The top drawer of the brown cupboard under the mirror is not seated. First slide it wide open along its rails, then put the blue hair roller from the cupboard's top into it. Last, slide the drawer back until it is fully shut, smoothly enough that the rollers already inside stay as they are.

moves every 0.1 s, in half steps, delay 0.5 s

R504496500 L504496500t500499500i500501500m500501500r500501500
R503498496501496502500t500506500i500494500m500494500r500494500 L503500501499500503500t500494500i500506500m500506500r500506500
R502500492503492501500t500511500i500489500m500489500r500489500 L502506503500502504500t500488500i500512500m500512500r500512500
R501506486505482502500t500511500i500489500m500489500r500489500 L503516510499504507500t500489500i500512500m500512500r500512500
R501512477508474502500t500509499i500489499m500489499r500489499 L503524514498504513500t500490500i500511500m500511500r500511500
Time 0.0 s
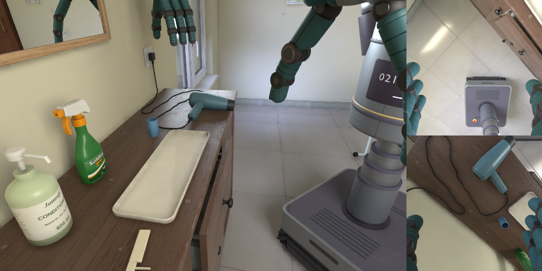C528 R464529503500600500553500415202t500381732i537616735m500616735r463616735e566396521 L549541336500600500447500585202t500620732i537383734m500383734r463383734e638394370

R501518472508468502500t500507499i500489499m500489499r500489499 L504534520496506518500t500493500i500511500m500511500r500511500
R501518470511464503500t500506500i500489500m500489500r500489500 L505542525497508523500t500494500i500511500m500511500r500511500
R501518470511462503500t500507500i500488500m500488500r500488500 L504550528496510525500t500494500i500511500m500511500r500511500
R501518465511464503500t500508500i500487500m500487500r500487500 L504552528497510527500t500493500i500511500m500511500r500511500
R500518468509464504500t500508500i500488500m500488500r500488500 L505552529497510527500t500492500i500511500m500511500r500511500
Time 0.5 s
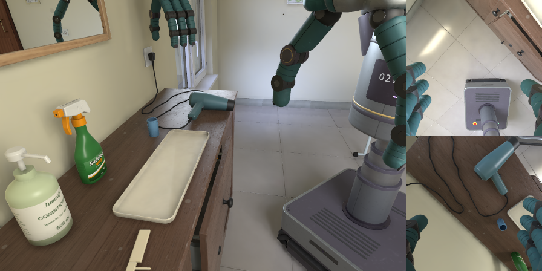C528 R464531501499600502561502421185t500392732i537605735m500605735r463605735e566396520 L548544337497600499449499586184t500608732i537396735m500396735r463396735e638393369

R500518468510462506500t500509500i500488500m500488500r500488500 L503552530498510526500t500491499i500511500m500511500r500511500
R500518470510462506500t500509499i500487500m500487500r500487500 L504552532498510526500t500491499i500512500m500512500r500512500
R501520470511464503500t500510499i500488500m500488500r500488500 L503552530497508527500t500491499i500512500m500512500r500512500
R501520470511464503500t500510500i500488500m500488500r500488500 L503554530497510527500t500490500i500512500m500512500r500512500
R501520470509464504500t500511500i500488500m500488500r500488500 L501554531497510524500t500490500i500512500m500512500r500512500
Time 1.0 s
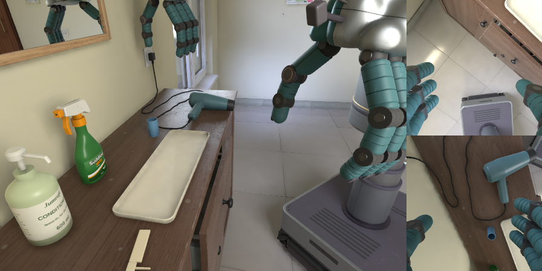C528 R463537493495599510584510446156t500402732i537586734m500586734r463586734e563398514 L548557344476597497457493590157t500598733i537413735m500413735r463413735e642391368

R500518468509464504500t500511500i500495500m500495500r500495500 L503556530497510524500t500489500i500510500m500510500r500510500e470554471
R501518470509464504500t500512500i500495500m500495500r500495500 L503552530497510527500t500489500i500505500m500505500r500505500
R501520470509462504500t500512500 L503554530498510526500t500488500i500503500m500503500r500503500
R501518470509462504500t500511500 L503556530498510526500t500489500
R503518469509464504500t500502500i500498500m500498500r500498500 L501556531498510526500t500501500i500501500m500501500r500501500
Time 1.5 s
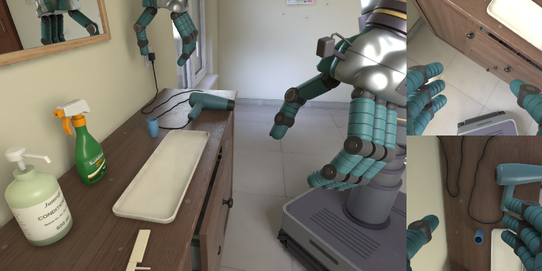C528 R462544485487598517597516480125t500415732i537568734m500568734r463568734e562400508 L546572352454589496468488594127t500585732i537430735m500430735r463430735e640395364

R501520470509464504500t500509500i500494500m500494500r500494500 L503556530497510527500t500495500i500504500m500504500r500504500e462598464
R501520472511464503500t500504500i500499500m500499500r500499500 L503556530497510527500t500497500i500501500m500501500r500501500e463606466
R500518470510464501500t500507500i500498500m500498500r500498500 L503558530498510526500t500495500e470614462
R501518470508462502500t500501500i500503500m500503500r500503500 L502558529498510526500t500495500e473622464
R501520472509462504500 L502558529498510526500t500494500i500503500m500503500r500503500
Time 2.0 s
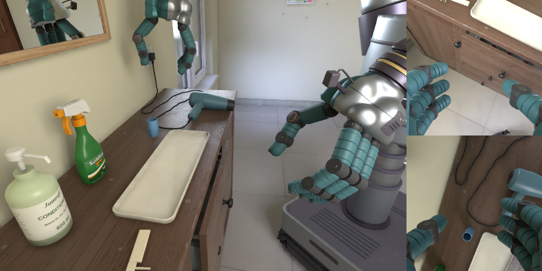C528 R461549477478595520597519516103t500431732i537562734m500562734r463562734e562401503 L545587360435576499480485597104t500570732i537438735m500438735r463438735e632410357

R502520471509462504500r500502500 L500556530497510527500t500488499i500506499m500506499r500506499
R502520471509464504500m500501500 L499558528497510527500t500499500i500499500m500499500r500499500
R501518472509464504500 L499558528497510527500e491638484
R501520472508464502500 L500558530498510526500e494636490
R501520472510462501500 L500558530498510526500e499634498
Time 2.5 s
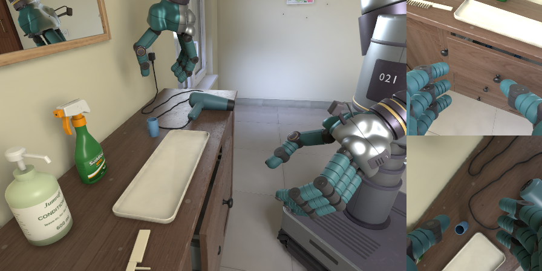C528 R460556469469593520585518550095t500436732i537560734m500560734r463560734e561402498 L544601368420560503493486599099t500566732i537439735m500439735r463439735e624437349

R501520472511462503500 L500558530496510525500e507634501
R500518470509464504500 L502560529496508525500e511634508
R501518472508464502500 L499558528497508527500e513632516
R502520474508464502500 L500556530497510524500e514628524
R502522474508462502500 L499556528497508524500
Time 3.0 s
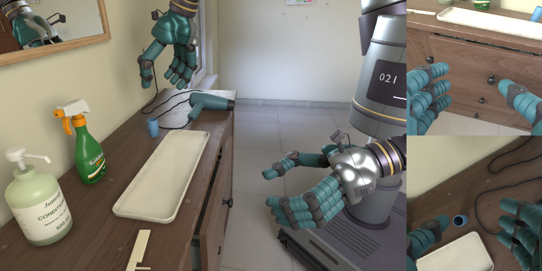C528 R460562462460590516562514578097t500436732i537561734m500561734r463561734e560404494 L543616375409540510506489599096t500563732i537439735m500439735r463439735e621469344

R499518473509464504500 L498550526497506523500
R500516475508466502500 L501544522496506518500
R502512478505474502500 L502530515497504511500
R502508487504482503500 L501520511498502505500
R503502494503490501500 L501508506499500503500
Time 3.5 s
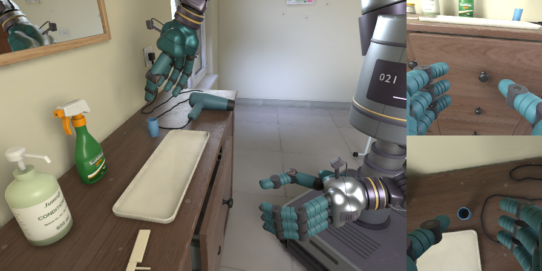C528 R459569454453588509531506595097t500436732i537561734m500561734r463561734e559407490 L542631383403518518518495598097t500564732i537439735m500439735r463439735e623503346

L502502503
hold
R502496499498500501500
R502496499
hold
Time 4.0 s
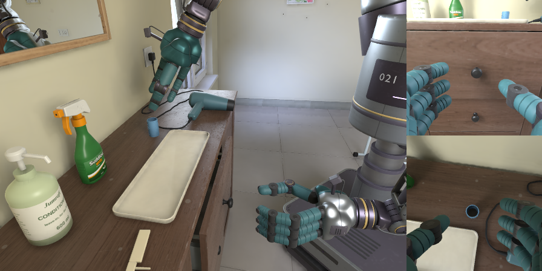C528 R458573448450587503506500600097t500436732i537561734m500561734r463561734e558409486 L541640388403505523523500597097t500564732i537439735m500439735r463439735e628525353

hold
hold
hold
R504492503 L503494501
hold
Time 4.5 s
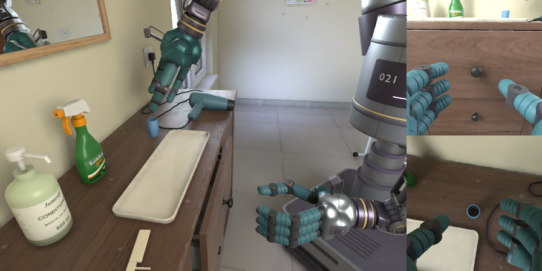C528 R458573448450587502505500600097t500436732i537561734m500561734r463561734e558409486 L541640388403505522522500597097t500564732i537439735m500439735r463439735e629525353

hold
L502496499
hold
Rt500502500i500498500m500498500r500498500 Lt500498500i500502500m500502500r500502500
R502502499t500507500i500493500m500493500r500493500 L493498504t500493500i500507500m500507500r500507500
R500510500500498500500t500512500i500488500m500488500r500488500 L483498507t500488500i500512500m500512500r500512500
R496522500500496500500t500512500i500488500m500488500r500488500 L470500512t500488500i500512500m500512500r500512500
R489530501501494502500t500512500i500488500m500488500r500488500 L459500513t500488500i500512500m500512500r500512500
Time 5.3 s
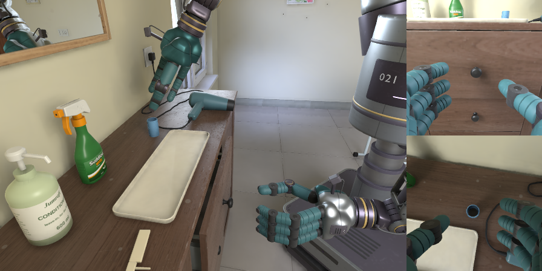C528 R458573448450587502505500600097t500436732i537561734m500561734r463561734e558409487 L541640388403505522522500597097t500564732i537439735m500439735r463439735e628525353

R488538500501494502500t500506500i500495500m500495500r500496500 L456500515t500488500i500512500m500512500r500512500
R488540500501494502500t500505499r500497500 L456500515t500488500i500512500m500512500r500512500
R490536499t500501500i500499500m500499500r500499500 L458500514t500498500i500501500m500501500r500501500
R490530499498496501500t500505500i500495500m500495500r500495500 L458500514t500492498i500504499m500504499r500504499
R494524497 L464498513t500496500i500504500m500504500r500504500
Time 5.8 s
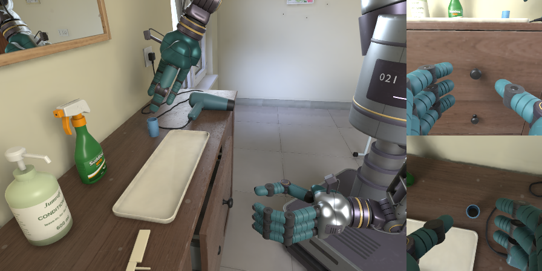C528 R458576448450587502504500600078t500445732i537552735m500551735r463551735e557411486 L537640389403505523523500597078t500555732i537449735m500449735r463449735e628526354

R496520500t500502500i500499500m500499500r500499500 L473496508t500495499i500504499m500504499r500504499
R495518498501498502500t500510498i500495499m500495499r500495499 L480496504t500488497i500507499m500507499r500507499
R496518500t500501500i500499500m500499500r500499500 L481498504t500498500i500502500m500502500r500502500
R497516499t500507498i500496499m500496499r500496499 L481498506t500495499i500503500m500503500r500503500
R497512499t500498501i500501501m500501501r500501501 L482496505t500504502i500499501m500499501r500499501e491504517
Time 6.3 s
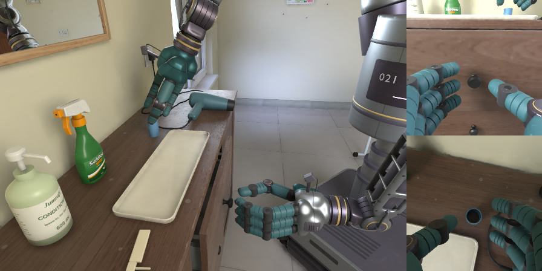C528 R454586448450587500499500600065t500452732i537545735m500545735r463545735e553420483 L525641393403505523523500597056t500543732i537459735m500459735r463459735e625528360

R499506498t500498501 L490496503
R502500499
hold
Rt500501500i500497500m500497500r500497500 Lt500499500i500502500m500502500r500502500
Rt500507500i500492500m500492500r500492500 Lt500495500i500505500m500505500r500505500
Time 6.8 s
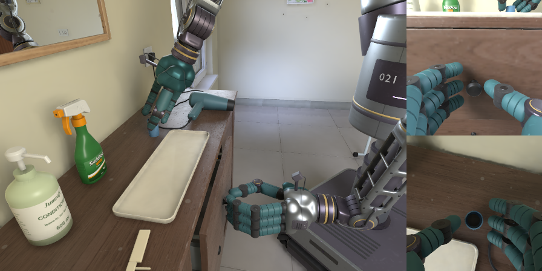C528 R452593448450587500498499600053t500459731i537540734m500540734r463540734e551425482 L518642395403505523523500597040t500534730i537466734m500466734r463466734e623528363

Rt500512500i500487500m500487500r500487500 Li500505500m500505500r500505500
Rt500512500i500488500m500488500r500488500 Lt500495500i500505500m500505500r500505500
Rt500504499i500497499m500497499r500497499 Lt500495500i500505500m500505500r500505500
Rt500510497i500496498m500494498r500496498 Lt500495500i500505500m500505500r500505500
Rt500517493i500493497m500490496r500493497 Lt500496500i500505500m500505500r500505500
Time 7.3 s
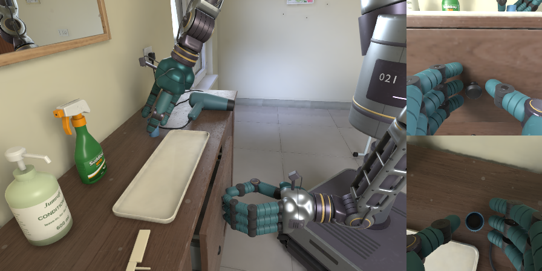C528 R451594448450587500498499600055t500457732i537541735m500541735r463541735e550426481 L517642395403505522522500597043t500537732i537466735m500466735r463466735e622528364

Rt500519493i500491497m500488496r500491497 Lt500496500i500505500m500500499r500505500
Rm500486496 Lt500501500i500505500m500499499r500505500
Rt500515495i500495499m500481495r500495499 Lt500501500i500505500r500505500
Rt500513496m500479494 Li500505500r500505500
Rt500511497 Li500505500r500505500
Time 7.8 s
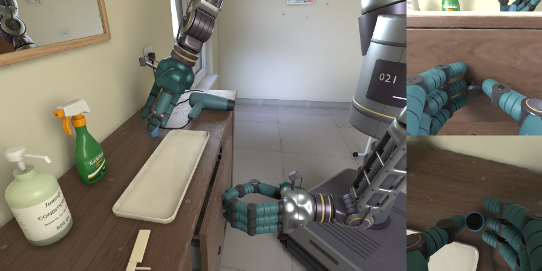C528 R451594448450587500498499600037t500467732i537529734m500532735r463529734e550426481 L517642395403505522522500597029t500530732i537473735m500472735r463473735e622528364

Rt500510497m500480494 Li500505500r500505500
Rt500509498i500501501m500483496r500501501 Li500505500r500505500
Rt500507498 Li500505500r500505500
Rt500506498i500502501m500484496r500502501 Li500505500r500505500
Rt500505499i500502501m500485496r500502501 Lt500498499i500501499r500501499
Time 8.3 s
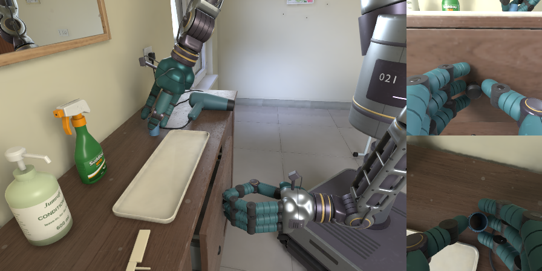C528 R451594448450587500498499600034t500474729i537519731m500536736r463519731e550426481 L517642395403505522522500597030t500529732i537480735m500471734r463480735e622528364

Rt500504499i500503501m500486496r500503501 Lt500489497i500504498m500505499r500505498
Rt500504499m500487496 Lt500485495i500506497m500507498r500506497
R504486500t500504499i500502501m500488497r500502501 L506496499t500489496i500504498m500506498r500505498
R506472499t500504499i500502501 L513494495t500489496i500503499m500507498r500505498
R514450492m500487496r500502500 L521494493t500487495i500503499m500509497r500506497
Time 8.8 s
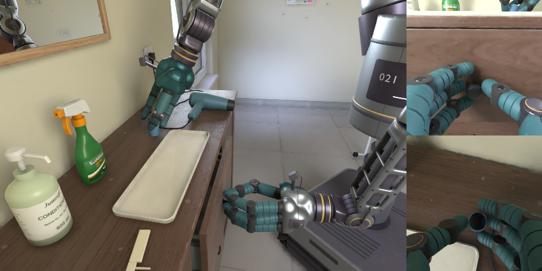C528 R451594448450587500498499600034t500472731i537520732m500535736r463520732e550426481 L517642395403505522522500597030t500530732i537488735m500471734r463487735e622528364

R525438484500502500500t500504499m500489497 L531496490t500485494i500503499m500511497r500507497
R544444460500504500500i500501500m500490497 L545496486t500483493i500504498m500512496r500508496
R562466434500504500500m500489497 L561496482t500481492i500504498m500513496r500509496
R572486416502506499500m500488497 L573498480t500487495m500510497
R573498414502506499500t500505498 L579496481t500492497i500504499m500504499r500505499
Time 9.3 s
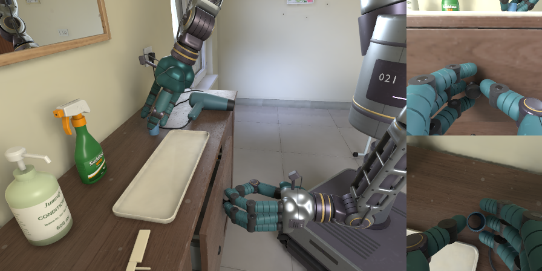C528 R451592448450587499498499600035t500470732i537523733m500533736r463523733e551424482 L517642395403505522522500597026t500526731i537493732m500472734r463490734e622528364

R572502416502506499500 L587498479t500514508i500492505m500493504r500492505
R552500441t500506498 L563496486t500510508i500493505m500497504r500493505
R525496475t500507498i500499500r500499500 L527496494t500508507i500493504m500498503r500493504
R503498501500500500500t500508497i500499499 Lt500500502m500503501
R499500503 Lt500496500m500505500
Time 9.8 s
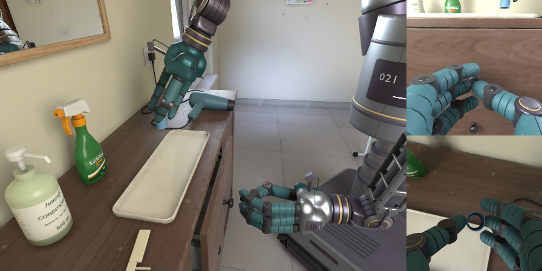C528 R463581436450586500501500600035t500469732i537524734m500533736r463524733e558414476 L529642392403506522522500598000t500509724i537498730m500483731r463498730e625526358

Rt500509497m500488496r500499500 Lt500495500m500505500
Ri500499500 Lt500495500m500505500
Rm500487496r500499500 Lm500505500
R507496496 L497496502t500506500i500491500m500498500r500491500
R512498489 L490496503t500513500i500485500m500491500r500485500
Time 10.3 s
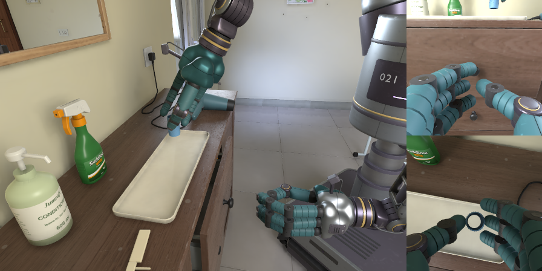C528 R474582424450586503504499600035t500469732i537524734m500532735r463523733e561414467 L541642390403506522522500597009t500518732i537492734m500480735r463492735e629526354

R525498475500502500500 L481496506t500518500i500482500m500485500r500482500
R536498462 L471498509t500520500i500481500m500482500r500481500
R548496446500504500500 L465496510t500516500i500485500m500486500r500485500
R555496435501504502500 L463496511t500510500m500491500
R561498429501506502500 L464496509
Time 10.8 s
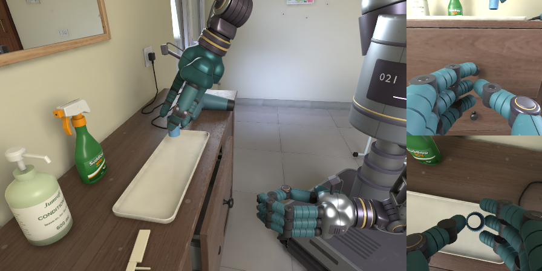C528 R474582423450586502504500600035t500469732i537522733m500532736r463522733e561414467 L541642389403505522522500597000t500513732i537490734m500486735r463490735e629527354

R561498429500506500500 L464498509
R557498434 L465496508
R550498442500502500500 L465496510
R539498455500502500500 L469496510
R529498470500502500500t500507498 L477496508
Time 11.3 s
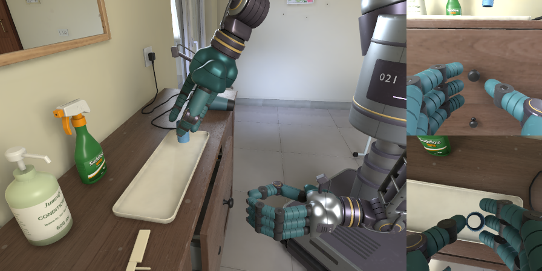C528 R483582412450587503506500600035t500469732i537522733m500532736r463522733e565414460 L533641391403505523523500597043t500537732i537466734m500466735r463466734e627527357

R516496484 L484496504
R508496493499500498500 L484496504
Ri500501500 L482496505
L483496507
L485496506
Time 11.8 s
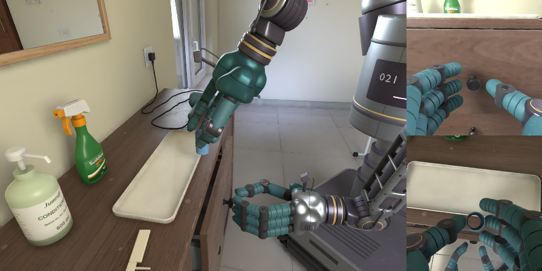C528 R497582396450586505510500600035t500469732i537522733m500532736r463522733e571415448 L523642394403504523523500597046t500538732i537464734m500464735r463464734e624528360

L487496505
L490496503
hold
hold
Lt500497500i500501501m500503500r500503500
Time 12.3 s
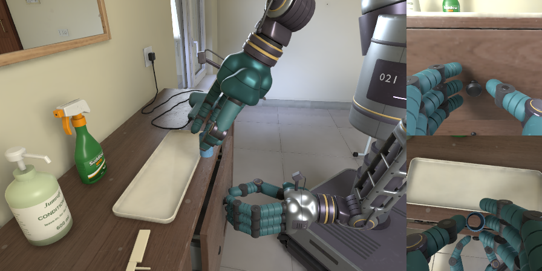C528 R499583393450587506511500599035t500469732i537523733m500532736r463522733e571416447 L518642395403505523523500597046t500538732i537464734m500464735r463464734e623528362

Lt500495500i500503501m500506500r500505500
hold
Lt500495500i500504500m500506500r500505500
Lt500495500i500505500m500506500r500505500
Lt500495500i500505500m500506500r500505500
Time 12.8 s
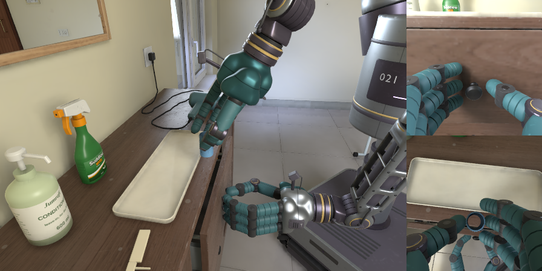C528 R499583393451587505510500599035t500469732i537523733m500532736r463522733e571416447 L516642395403505522522500598046t500538732i537465734m500464735r463464734e623528363

Lt500495500i500505500m500506500r500505500
Lt500495500i500505500m500501500r500505500
Lt500501500i500505500r500505500
Lt500501500i500505500r500505500
Li500505500r500505500
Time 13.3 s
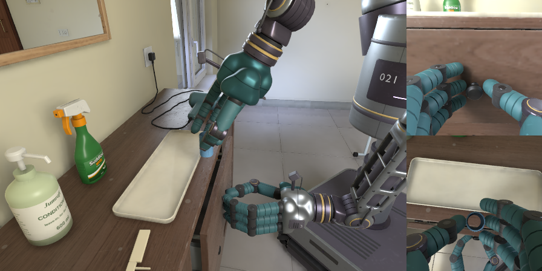C528 R499583393451587505510500599035t500469732i537523733m500532736r463522733e571416447 L516642395402505522522500598030t500531732i537468734m500473735r463472734e623529363

Lm500501499r500505500
Li500505500r500505500
Li500504500r500505500
Li500504500r500505500
Li500504500r500505500
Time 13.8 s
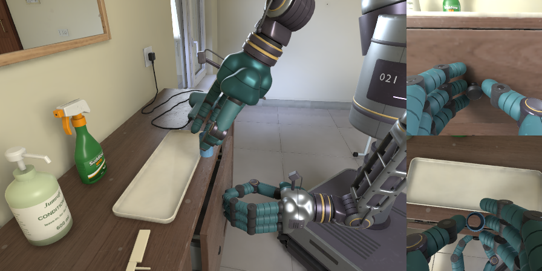C528 R499583393451587505510500599035t500469732i537523733m500532736r463522733e571416447 L517642395403505522522500598028t500530732i537473734m500473735r463479734e623529363

Li500504501r500505500
Li500504501r500505500
Li500504501
Li500505500
Li500506500
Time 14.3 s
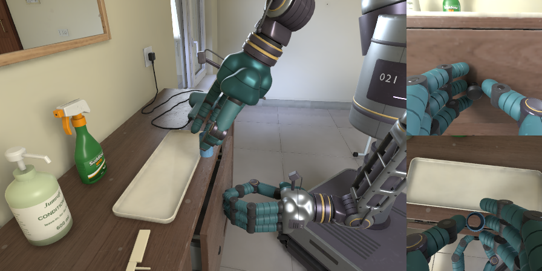C528 R499583393451587505510500599035t500469732i537523733m500532736r463522733e571416447 L516642395403505522522500598028t500530732i537478734m500473735r463486735e623529363

Li500506500
Li500505500
Li500506500
Lt500495498i500502499m500503499r500504498
Lt500486495i500504498m500507498r500508497
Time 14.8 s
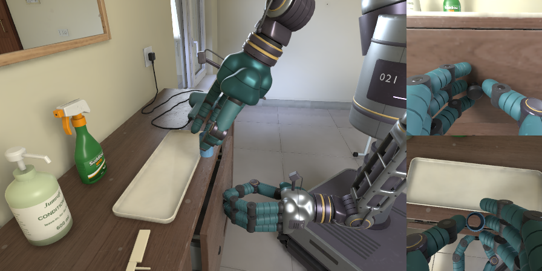C528 R499583393451587505510500599035t500469732i537523733m500532736r463522733e571416447 L517642395403504522522500598029t500530732i537483735m500474735r463490735e623529363

Lt500479492i500506497m500511497r500512495
Lt500478492i500507497m500513496r500513495
Lm500514495
Li500505498m500515495
hold
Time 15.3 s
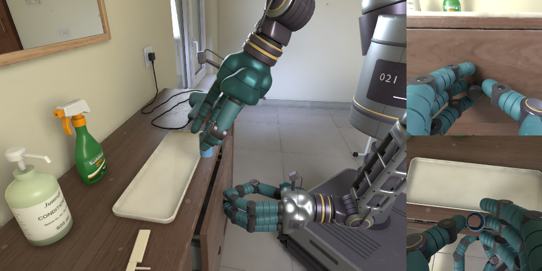C528 R499583393451587505510500599035t500469732i537523733m500532736r463522733e571416447 L516642395403505522522500598027t500529732i537489734m500474735r463490735e623529363

Lm500516495r500508496
hold
hold
L505496497
L513496495
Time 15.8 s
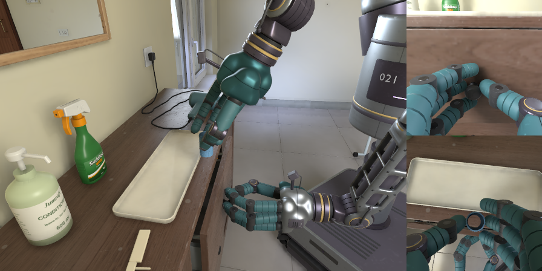C528 R499583394451587505510500599035t500469732i537523733m500532736r463522733e571416447 L516642396403505522522500598024t500525731i537497731m500473735r463495734e623528363

L522494495
L534494490
L548496487
L562496484e513498482
L578496480e517500477
L589496475m500518494r500507497
L596496474
L596496474
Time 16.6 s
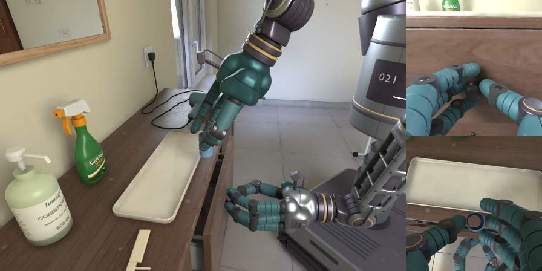C528 R499583394451587505510500599035t500469732i537523733m500532736r463522733e571415447 L519642395403505522522500598024t500525731i537498730m500473735r463495733e623528362

L594496475
L594496475
L596496474
L596496474e530510476
L596496474
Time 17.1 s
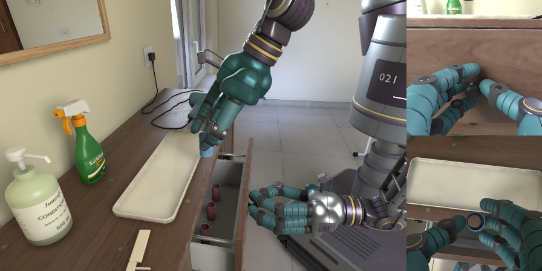C528 R499583394451587505510500599035t500469732i537523733m500532736r463522733e571415447 L538642391403506522522500598024t500525731i537498730m500473735r463495734e628526355

L591496475e549510464
L580496479e561512457
L567496481e550510466
L550496486e530506481
L535496490
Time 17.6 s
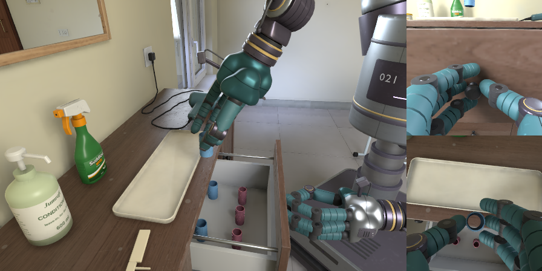C528 R499583393451587505510500599035t500469732i537523733m500532736r463522733e571416447 L561642385403506522522500598024t500525731i537498730m500473735r463495734e636527347

L519496494
hold
hold
R514500501500498500500 L507494496
R532504500499492498500
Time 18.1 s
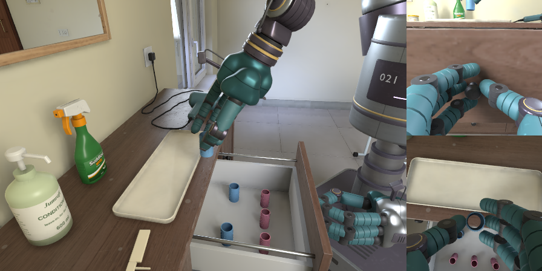C528 R499583393451587505510500599035t500469732i537523733m500532736r463522733e571416447 L579642381403505522522500598024t500525731i537498730m500473735r463495734e646529339

R556512498500486496500
R573522496500482496500
R584540495500480496500e505512484 Lt500482493m500519493r500506498
R584560495501480493500
R565582498501484493500
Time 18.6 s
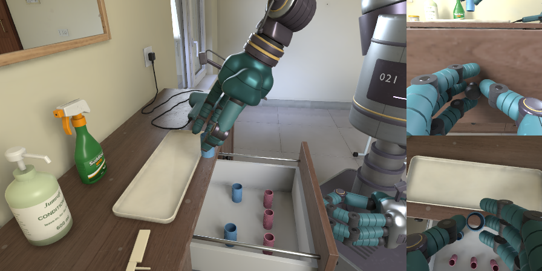C528 R501583393451587505509500600035t500469732i537523733m500532736r463522733e571415447 L581642381403505522522500597024t500525731i537498730m500473735r463495734e647530339

R543596499500488496500
R522606502
R508608502
R502610503e467608482
R502610503
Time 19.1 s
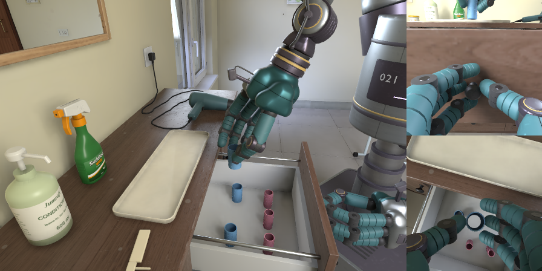C528 R520594391454589497492500600035t500469732i537523733m500532736r463522733e574416444 L581642381403505522522500597024t500525731i537498730m500473735r463495734e647530339

R501606502
R501598502
R499578503
R499558503e485566506
R498538501
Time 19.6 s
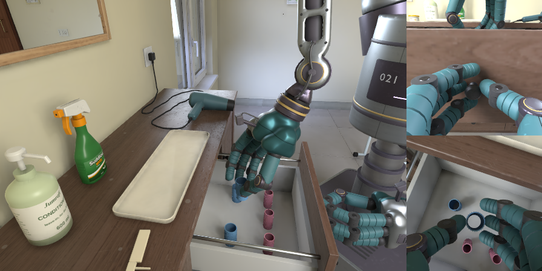C528 R525624391456590496489498599035t500469732i537523733m500532736r463522733e569438435 L581642381403506522522500597024t500525731i537498730m500473735r463495734e647529339

R499526503
R499518503
R499516503
R498508501
hold
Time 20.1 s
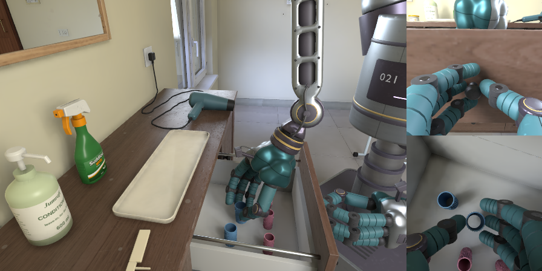C528 R525646391456590496489499599035t500469732i537523733m500532736r463522733e566461431 L581642381403505523523500597024t500525731i537498730m500473735r463495734e647529339

Rt500508498i500499500m500486496
hold
R501496502 Lr500504498
hold
hold
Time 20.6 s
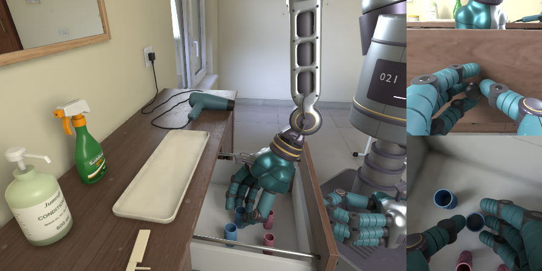C528 R525651391456590495489500599035t500469732i537523733m500532735r463522733e565467431 L581642381403505523523500597024t500525731i537498730m500473735r463495734e647529339

hold
R501496502
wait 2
Lm500520492
Rm500487496
Rt500504499m500494498
Rt500499500m500500501
Ri500501500m500501500r500501500
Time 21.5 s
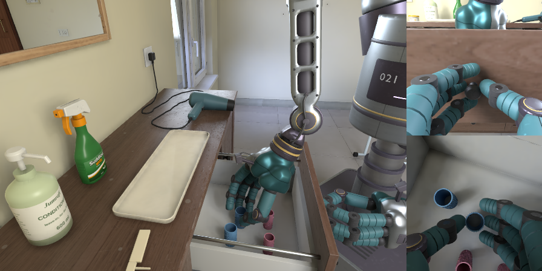C528 R525650391456590495489500599035t500468732i537522733m500531735r463522733e565466432 L581642381403505523523500597024t500525731i537498730m500473735r463495734e647529339

Rt500498500i500502500m500501500r500502500
Rt500498500i500503500m500502499r500503500
Rt500496500i500504500m500503500r500504500
Rt500491500i500513501m500508500r500513501
Rt500493499i500513501m500506499r500513501
Rm500503499
Rt500498500i500505501r500505501
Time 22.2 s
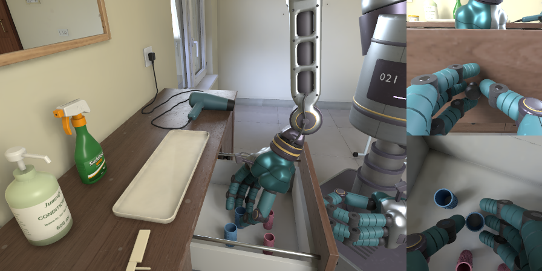C528 R525650391456590495489500599038t500467732i537523733m500533736r463523733e565466432 L581642381403505523523500597024t500525731i537498730m500473735r463495734e647529339

Rm500499500
hold
R501490502i500501500r500501500
R499480503
R499464503
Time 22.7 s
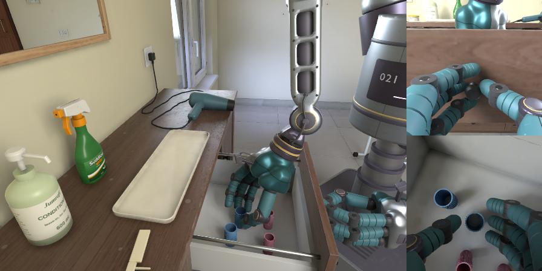C528 R525650391456590495489500599053t500459732i537536734m500540734r463536734e565466432 L581642381403505523523500597024t500525731i537498730m500473735r463495734e647529339

R499448503
R504430503
R504414503
R505400502e511412512
R504392500502500499500 Lt500483493m500519493r500503499
R504390503 L501494497t500492497m500510497r500502499
